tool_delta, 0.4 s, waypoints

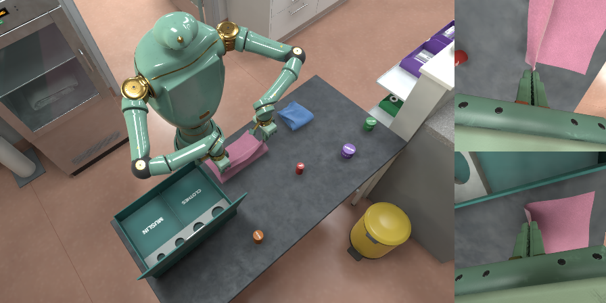R -123 1296 665, 5 100 -8, -61 9 79, 2. L 80 1286 821, 6 100 -7, -60 9 79, 2. Base. Camera 1398, -6 86 50, 100 8 0

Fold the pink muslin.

R500535498500500500503 L500539500500500500498 B500500500
